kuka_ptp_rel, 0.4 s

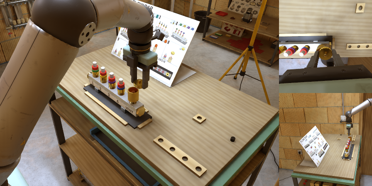R joints 18 32 43 91 -24 66 -156, 571 107 183, 1 0 -100, 9 -100 0, 41. Torso joints 543. Base. Camera 83 -424 668, 54 59 -59, 74 -67 2

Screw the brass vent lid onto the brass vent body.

PTP_REL {A1 0.09, A2 0.69, A3 2.35, A4 2.26, A5 -2.04, A6 -1.35, A7 -8.29}
GRIP(30.6)
